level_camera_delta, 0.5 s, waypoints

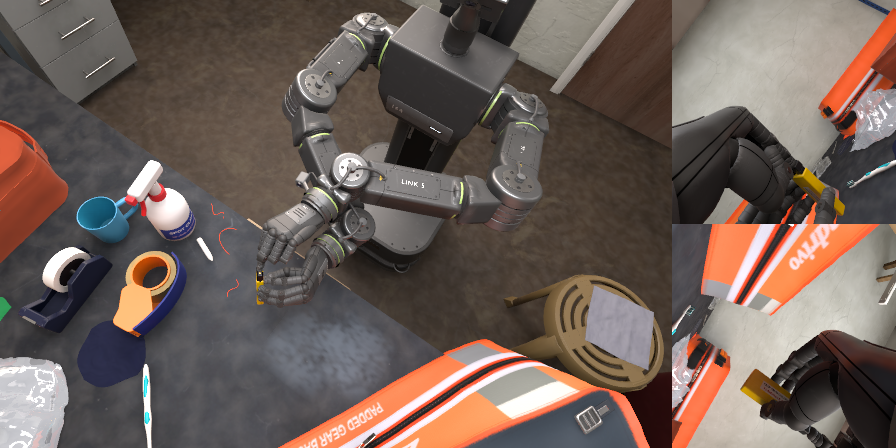R -65 647 189, -98 2 -19, 18 -29 -94, 18, tips 14 17 105, 18 48 106, 3 48 106, -10 48 102, -24 45 92. L -66 603 223, -40 65 -64, 56 73 39, 0, tips 18 -37 68, 14 -43 105, 5 -37 63, -9 -34 56, -19 -32 51. Camera 819, 8 89 44, 100 -9 0

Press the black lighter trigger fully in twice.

R500498501500500500485t502542482i497476487m501487493r500496498l502498499 L499512492500500499500t500500500i500505499m500500500r500500500l500500500
